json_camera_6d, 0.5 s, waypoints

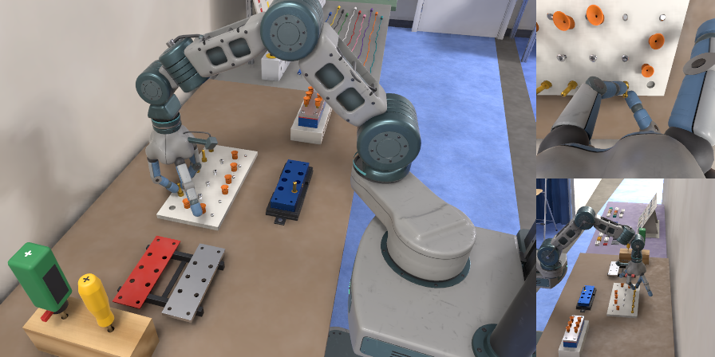R -210 15 955, 1 78 63, -87 32 -38, 3, tips 0 -10 157, 119 0 142, 0 11 157, -119 0 142. Base. Camera 654, -1 -78 -63
{"arm": {"position": [-0.210, 0.015, 0.955], "rotation": [0.494, 0.541, -0.681, -0.869, 0.318, -0.378], "gripper": 0.003, "thumb": [0.000, -0.010, 0.157], "index": [0.119, 0.000, 0.142], "middle": [0.000, 0.011, 0.157], "ring": [-0.119, 0.000, 0.142]}, "base": [0.000, 0.000, 0.000]}

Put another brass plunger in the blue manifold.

{"arm": {"position": [-0.180, -0.018, 0.931], "rotation": [0.494, 0.541, -0.681, -0.869, 0.318, -0.378], "gripper": 0.000, "thumb": [0.000, -0.001, 0.152], "index": [0.106, 0.000, 0.152], "middle": [0.000, -0.003, 0.149], "ring": [-0.106, 0.000, 0.152]}, "base": [0.000, 0.000, 0.000]}
